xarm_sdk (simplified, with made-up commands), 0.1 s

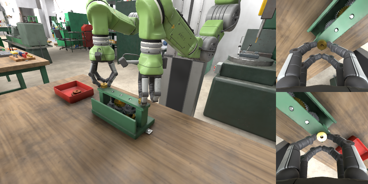R 493 -117 961, 0 0 -100, 68 -73 0, 22, tips 18 -19 146, 18 19 146, -18 5 142, -18 -6 142. L 497 103 963, -1 0 -100, -72 -70 1, 22, tips 19 18 147, 18 -19 147, -18 -7 142, -18 6 142. Base. Camera 832 311 1176, -72 -54 -44, -61 79 3
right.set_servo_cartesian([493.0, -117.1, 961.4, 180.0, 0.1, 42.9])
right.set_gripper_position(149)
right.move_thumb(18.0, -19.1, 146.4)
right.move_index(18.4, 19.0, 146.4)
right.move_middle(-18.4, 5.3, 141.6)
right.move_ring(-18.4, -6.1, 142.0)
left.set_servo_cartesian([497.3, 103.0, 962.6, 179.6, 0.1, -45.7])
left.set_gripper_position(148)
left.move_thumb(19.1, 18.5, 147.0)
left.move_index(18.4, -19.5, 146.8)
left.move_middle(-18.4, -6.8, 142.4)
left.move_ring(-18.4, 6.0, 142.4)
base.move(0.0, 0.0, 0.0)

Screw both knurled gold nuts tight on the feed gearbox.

right.set_servo_cartesian([490.8, -113.0, 961.7, 180.0, 0.1, 25.4])
right.set_gripper_position(48)
right.move_thumb(18.0, 0.9, 138.4)
right.move_index(18.4, -7.6, 134.8)
right.move_middle(-18.4, -8.0, 135.5)
right.move_ring(-18.4, 7.6, 134.9)
left.set_servo_cartesian([501.9, 106.5, 962.8, 179.8, -0.3, -63.2])
left.set_gripper_position(47)
left.move_thumb(18.1, 4.5, 141.0)
left.move_index(18.4, 1.5, 137.8)
left.move_middle(-18.4, -0.8, 139.4)
left.move_ring(-18.4, 0.0, 139.4)
base.move(-0.1, 0.0, 0.0)
